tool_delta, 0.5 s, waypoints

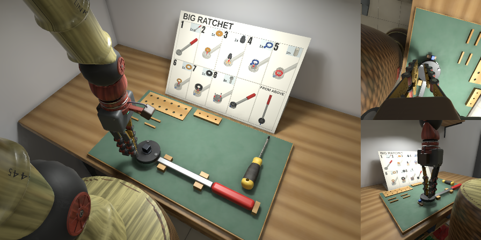R -170 565 403, 0 100 0, 26 0 96, 16. Camera 654, -4 75 66, 100 6 0

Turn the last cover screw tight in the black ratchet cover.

R513452417500500501540
